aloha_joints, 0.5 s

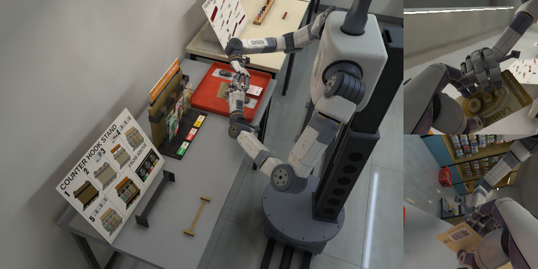R joints 25 39 -33 100 113 -80 -118, 430 -90 166, 21 68 -71, -74 58 34, 34, tips 15 22 124, 24 71 125, 6 71 125, -10 41 64, -21 39 58. L joints 23 34 -60 99 -1 30 10, 457 -57 185, 56 -79 -27, 26 48 -84, 37, tips 15 -22 124, 24 -74 125, 6 -74 125, -10 -43 56, -22 -42 51. Torso joints 737. Base. Camera 343 1162 1182, 14 -68 -72, -98 -19 0
[0.396, 0.588, -1.047, 1.736, -0.023, 0.524, 0.177, 0.39, 0.015, -0.022, 0.124, 0.024, -0.074, 0.125, 0.006, -0.074, 0.125, -0.010, -0.043, 0.056, -0.022, -0.042, 0.051, 0.440, 0.689, -0.582, 1.743, 1.967, -1.395, -2.059, 0.35, 0.015, 0.022, 0.124, 0.024, 0.071, 0.125, 0.006, 0.071, 0.125, -0.010, 0.041, 0.064, -0.021, 0.039, 0.058, 0.737, 0.000, 0.000, 0.000]

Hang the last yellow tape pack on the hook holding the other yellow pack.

[0.396, 0.588, -1.047, 1.736, -0.023, 0.524, 0.177, 0.23, 0.017, -0.050, 0.116, 0.022, -0.060, 0.122, 0.006, -0.061, 0.121, -0.010, -0.042, 0.057, -0.022, -0.042, 0.051, 0.445, 0.715, -0.587, 1.761, 1.990, -1.386, -2.055, 0.35, 0.015, 0.022, 0.124, 0.024, 0.071, 0.125, 0.006, 0.070, 0.125, -0.010, 0.041, 0.066, -0.021, 0.039, 0.060, 0.737, 0.000, 0.000, 0.000]
